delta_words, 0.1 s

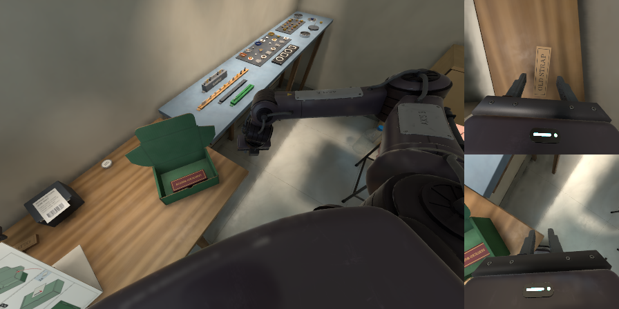R 73 567 412, -1 94 34, 100 0 4, 26. L -743 634 71, -18 97 -14, -62 0 79, 62. Base. Camera 695, 0 82 57, 100 0 0

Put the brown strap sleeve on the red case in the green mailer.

R right 0 tipaway 0 L left 3 down 30 near 1 tipaway 0 close 3 B500500500
